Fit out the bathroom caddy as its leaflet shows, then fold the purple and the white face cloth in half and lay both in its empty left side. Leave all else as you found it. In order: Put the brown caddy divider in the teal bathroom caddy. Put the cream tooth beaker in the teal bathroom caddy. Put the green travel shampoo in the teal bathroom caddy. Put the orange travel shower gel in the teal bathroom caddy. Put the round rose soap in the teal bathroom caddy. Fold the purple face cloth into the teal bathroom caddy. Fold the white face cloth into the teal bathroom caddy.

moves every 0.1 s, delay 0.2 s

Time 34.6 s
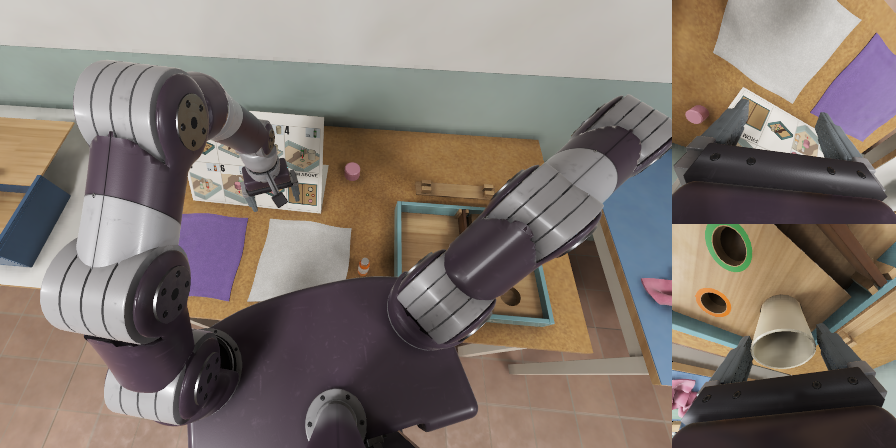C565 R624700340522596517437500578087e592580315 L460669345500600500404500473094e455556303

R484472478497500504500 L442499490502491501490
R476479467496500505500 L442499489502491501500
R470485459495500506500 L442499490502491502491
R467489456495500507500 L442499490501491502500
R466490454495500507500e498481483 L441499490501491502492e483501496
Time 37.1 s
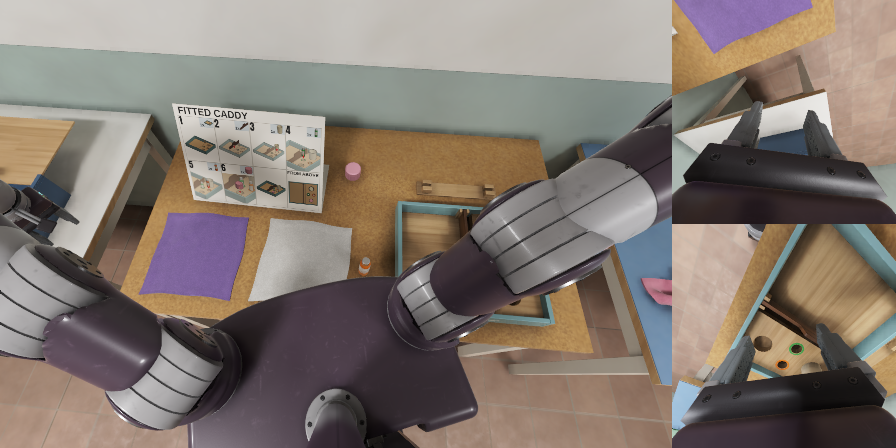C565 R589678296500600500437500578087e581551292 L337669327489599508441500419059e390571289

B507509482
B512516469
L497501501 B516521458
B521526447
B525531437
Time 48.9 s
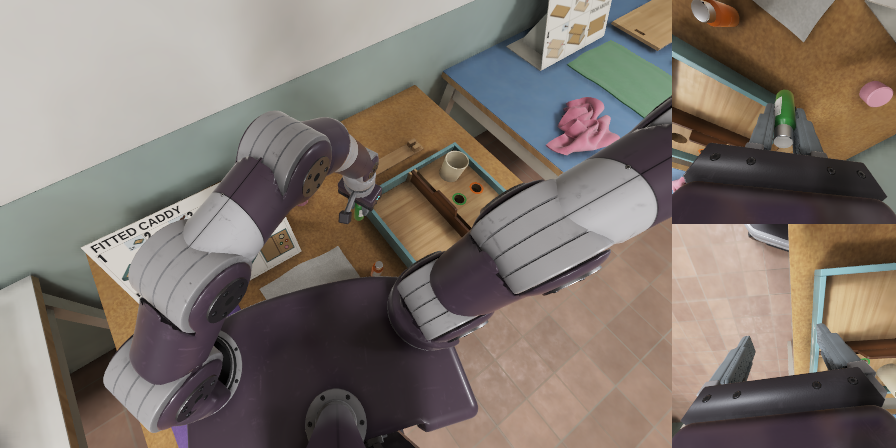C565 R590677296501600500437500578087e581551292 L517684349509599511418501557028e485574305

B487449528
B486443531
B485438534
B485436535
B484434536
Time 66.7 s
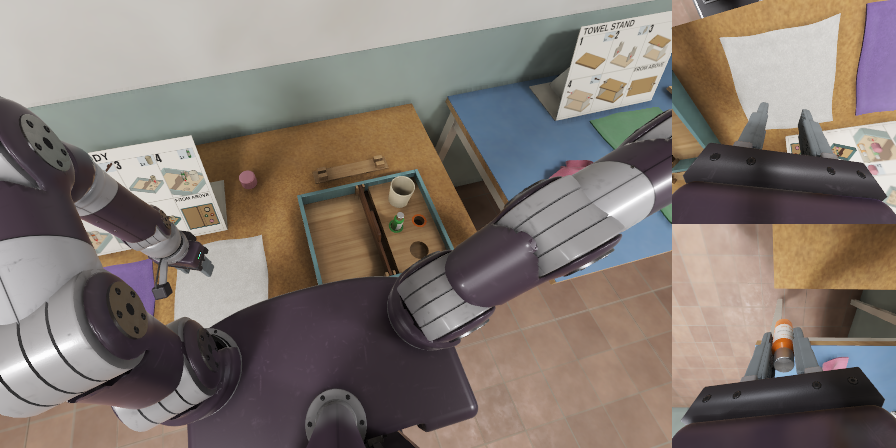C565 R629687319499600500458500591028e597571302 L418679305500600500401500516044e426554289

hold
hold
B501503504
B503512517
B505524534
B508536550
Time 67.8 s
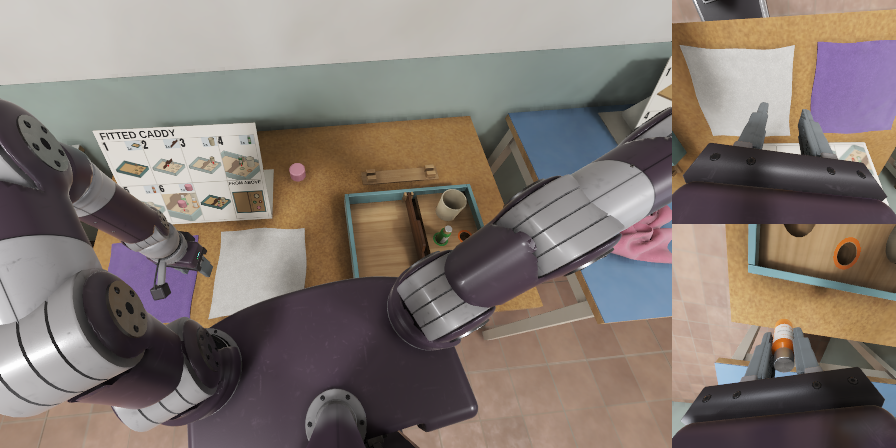C565 R629687319500600500458500591028e597570302 L418680305500600499401500516044e426554289

B505522531
hold
hold
hold
hold
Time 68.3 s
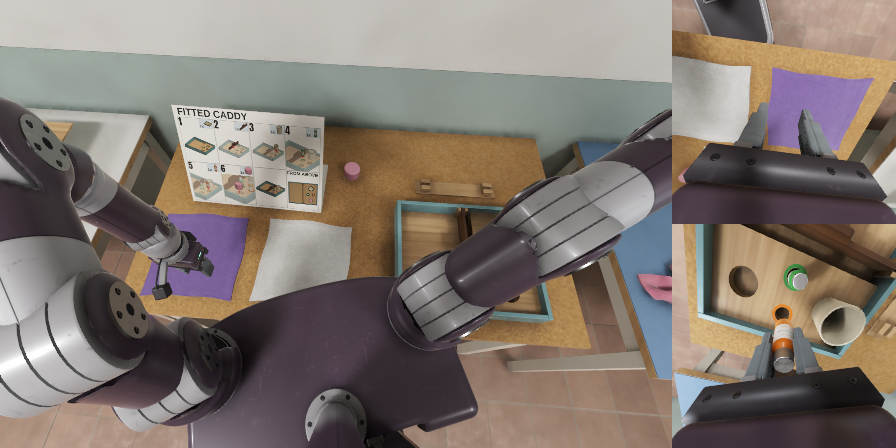C565 R630687319500600500458500591028e599570302 L420680305501600500401501516044e428554289

hold
hold
hold
hold
hold
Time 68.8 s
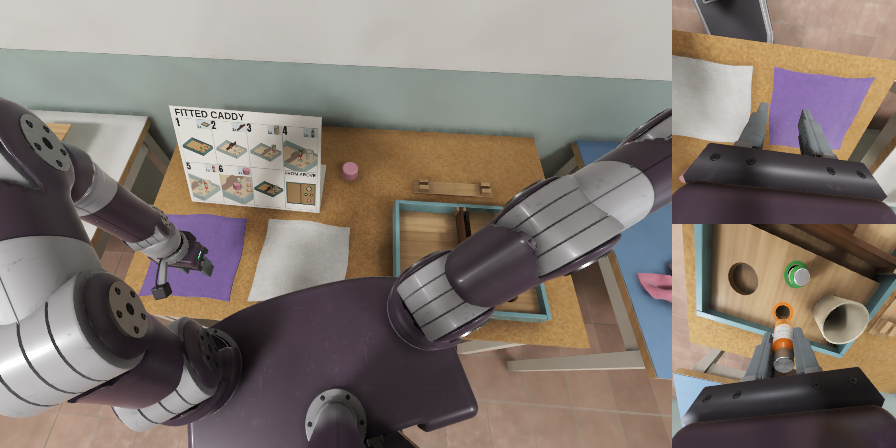C565 R629687319500600500458500591028e597570302 L418679305500600500401500516044e426554289

hold
R499500499
R497506498
R497513497
R497520497
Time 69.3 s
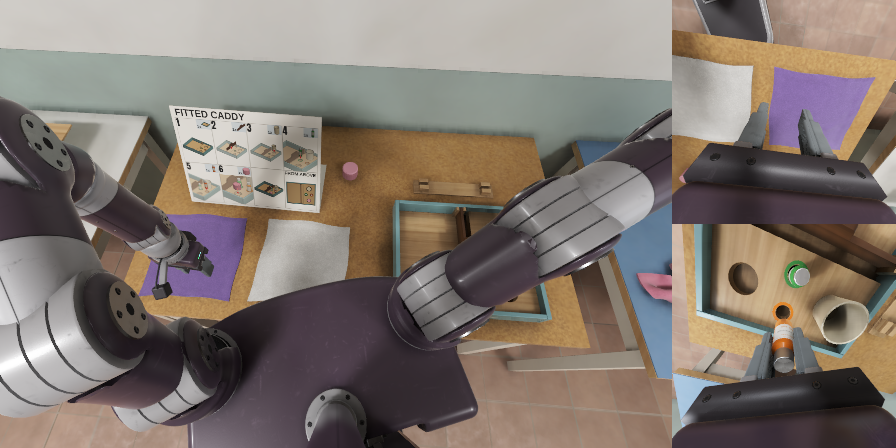C565 R629687319499600500458500591028e596571303 L418679305500600500401500516044e426554289

R498523498
R498520498
R499514499
R498506499
R498501499500500499500
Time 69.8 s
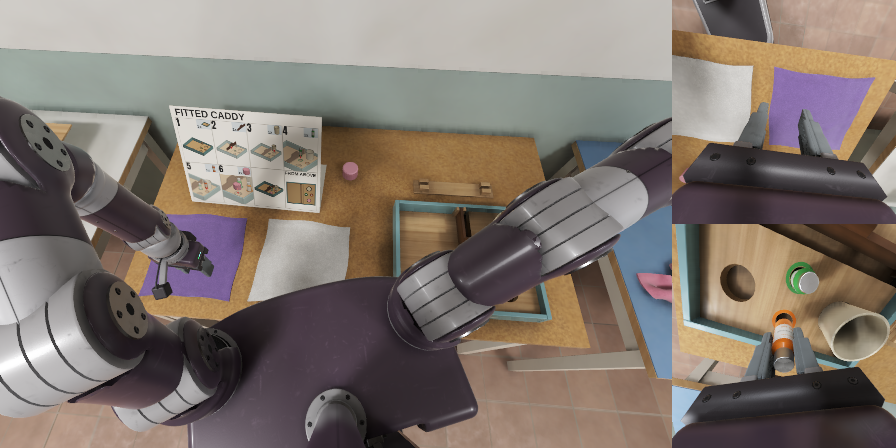C565 R628698319499600500458500591028e600578304 L418679305500600500401500516044e426554289

hold
hold
hold
R500501500
R500503500
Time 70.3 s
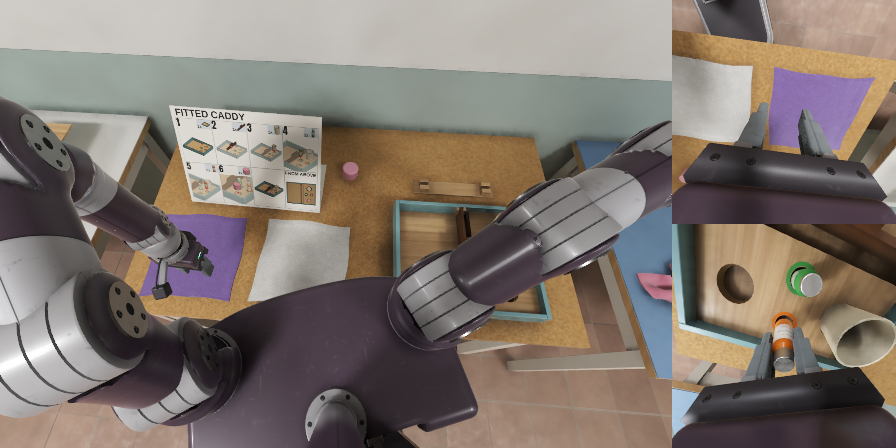C565 R628699319500600500458500591028e600579304 L418679305500600500401500516044e426554289

R500505500
R500505500
R500505500
R499504499
R499504499
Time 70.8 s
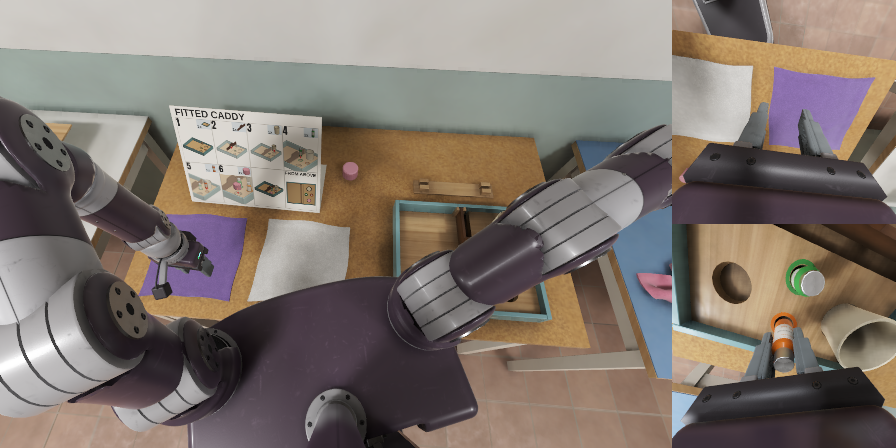C565 R628702319500600500458500591028e601582305 L418679305500600500401500516044e426554289

R499504499
R499505499
R499505499
R500504500
R500504500
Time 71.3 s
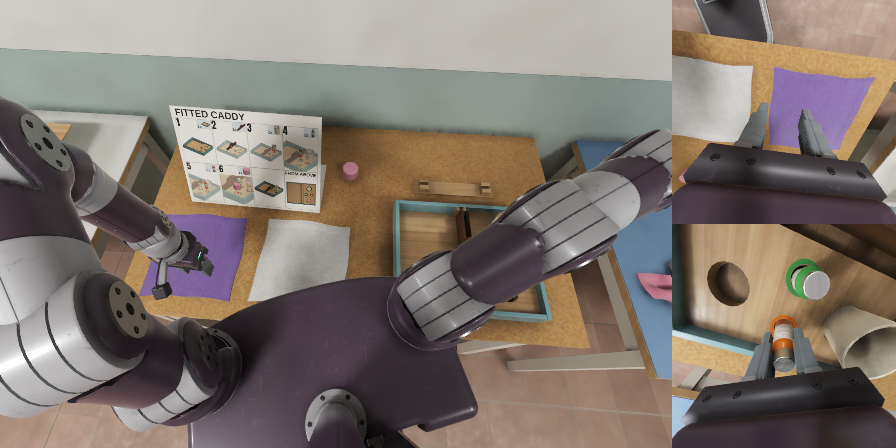C565 R628705319500600500458500591028e602584305 L418679305500600500401500516044e426554289

R499504499
R499505499
R499505499
R499504499
R499499499
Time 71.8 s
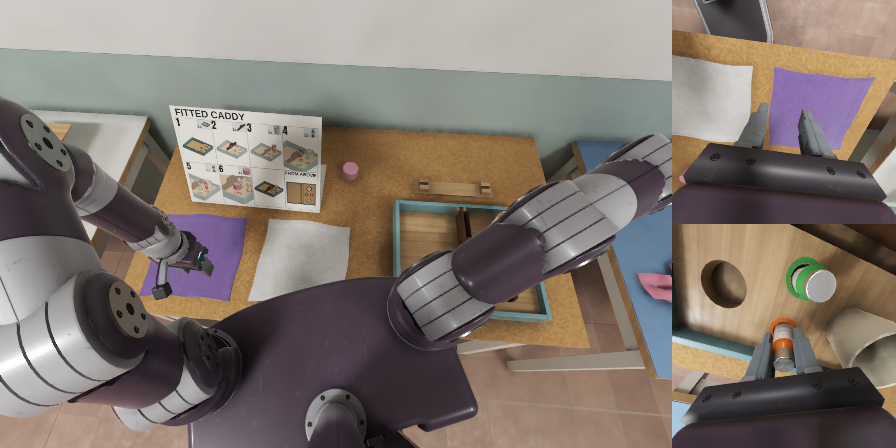C565 R628708319500600500458500591028e602587306 L418679305500600500401500516044e426554289

hold
hold
R500499500
hold
hold
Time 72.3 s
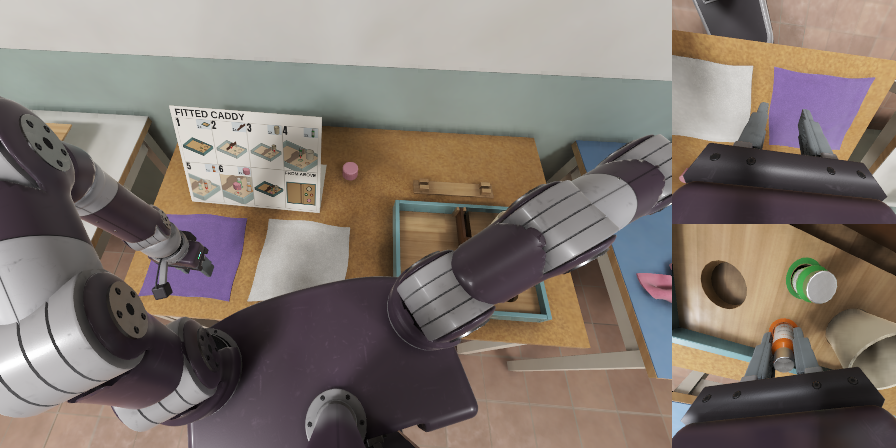C565 R628708319500600500458500591028e602587306 L418679305500600500401500516044e426554289

R499499499500500500516
hold
hold
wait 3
R500487500
R500474500
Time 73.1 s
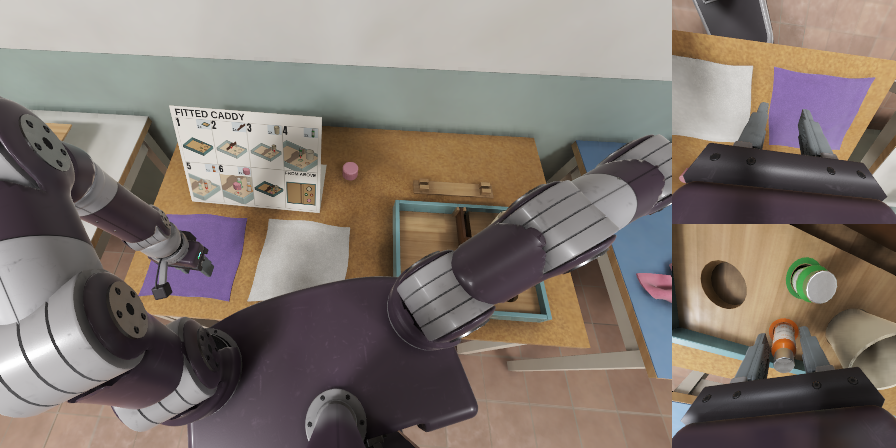C565 R628708319500600500458500591044e602587306 L418679305500600500401500516044e426554289

R499465499
R496463500500499500500
R485468508500495500500
R473474518500492500500
R461485527500490501500
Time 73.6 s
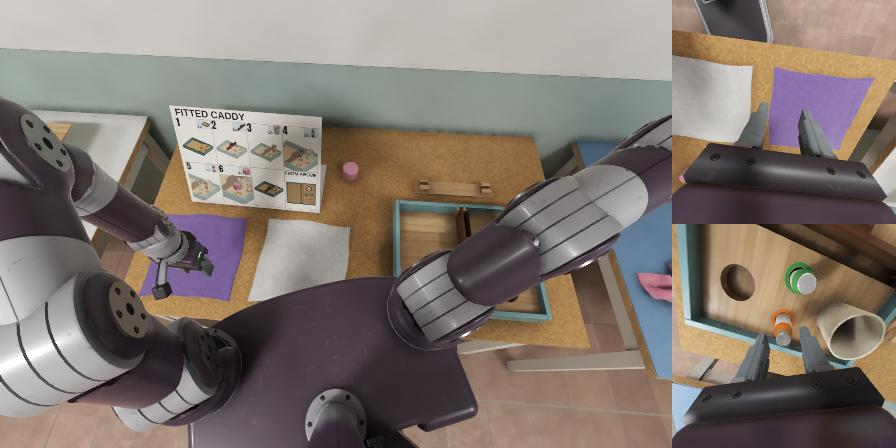C565 R627694320501600500457500590044e599576304 L418679305500600500401500516044e426554289

R454492532500488501508
R451497533500488501500
R451497532500488500513
R451498532501488500500
R450498533501488501508
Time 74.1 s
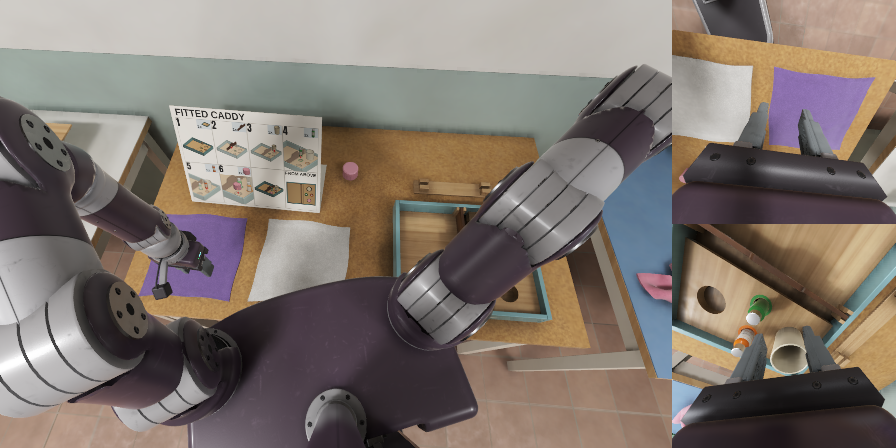C565 R607688334500600500441501580059e586568313 L419679305500600500401500516044e426554289

R450498533500488501500
R450499532500488501508
R451500532501488501500
R451501532501488501505
R451503533501488501500
